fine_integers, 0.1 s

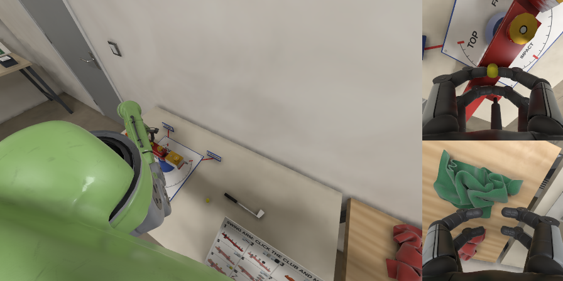R 226 -645 195, 0 0 -100, -31 95 0, 28, tips 18 -22 130, 18 22 130, -18 22 130, -18 -22 130. L 351 590 157, 1 0 -100, -88 -47 -1, 12, tips 19 13 130, 18 -15 130, -18 -6 131, -18 5 131. Base. Camera 95 36 851, 52 31 -79, 51 -86 0
22633,-64476,19476,-4992,30993,28,2824,1844,-2233,13027,1842,2191,13036,-1842,2156,13031,-1842,-2211,13041,35063,58988,15713,-26883,16145,-114,1220,1886,1334,13005,1842,-1486,12976,-1842,-580,13074,-1842,538,13070,0,0,0

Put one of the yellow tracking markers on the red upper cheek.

22686,-64441,19513,-4995,31007,21,2839,1844,-2227,13028,1842,2252,13050,-1842,2165,13078,-1842,-2237,13078,34928,58925,15294,-26923,16207,-4,24,1887,1237,12950,1842,-1236,12975,-1842,-380,12975,-1842,338,12971,-13,1,-3
